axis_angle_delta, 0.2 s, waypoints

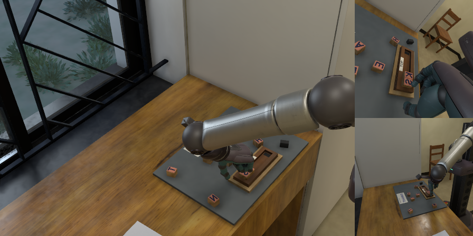R 430 218 79, -2 -3 -100, -38 -92 4, 20, tips 15 22 124, 16 71 125, 7 43 74, -10 40 66, -22 39 59. Camera -25 982 1040, 49 -58 -65, -79 -61 -6

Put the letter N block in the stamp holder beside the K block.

position: 0.9 3.9 0.1; rotation: -0.01 -0.01 1.00 49.4; gripper: 2.1; thumb: 0.0 0.0 0.0; index: 0.0 -0.1 0.0; middle: 0.0 0.0 0.0; ring: 0.0 -0.1 0.0; little: 0.0 0.0 0.0
